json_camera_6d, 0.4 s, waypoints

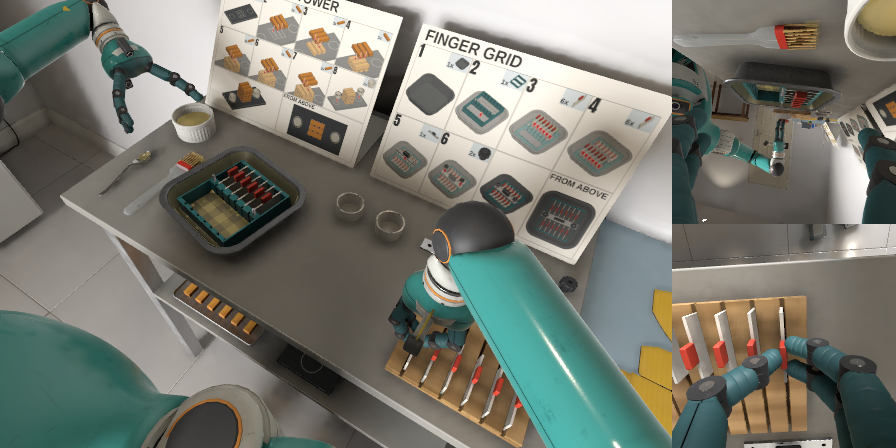R 120 158 561, -4 62 79, -85 -43 29, 1, tips 0 -10 145, 12 9 147, -12 9 147. L -335 -224 767, 60 80 1, 68 -52 52, 126, tips 0 75 146, 12 -73 146, -12 -73 146. Camera 594, 4 -62 -78
{"right": {"position": [0.120, 0.158, 0.561], "rotation": [-0.523, 0.657, -0.544, -0.851, -0.434, 0.295], "gripper": 0.001, "thumb": [0.000, -0.010, 0.145], "index": [0.012, 0.009, 0.147], "middle": [-0.012, 0.009, 0.147]}, "left": {"position": [-0.335, -0.224, 0.767], "rotation": [-0.421, 0.304, 0.854, 0.678, -0.520, 0.520], "gripper": 0.126, "thumb": [0.000, 0.075, 0.146], "index": [0.012, -0.073, 0.146], "middle": [-0.012, -0.073, 0.146]}}

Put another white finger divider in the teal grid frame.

{"right": {"position": [0.073, 0.109, 0.547], "rotation": [-0.522, 0.657, -0.544, -0.852, -0.433, 0.295], "gripper": 0.000, "thumb": [0.000, -0.001, 0.140], "index": [0.012, 0.001, 0.144], "middle": [-0.012, 0.000, 0.143]}, "left": {"position": [-0.335, -0.224, 0.767], "rotation": [-0.421, 0.304, 0.854, 0.678, -0.520, 0.520], "gripper": 0.126, "thumb": [0.000, 0.075, 0.146], "index": [0.012, -0.073, 0.146], "middle": [-0.012, -0.073, 0.146]}}
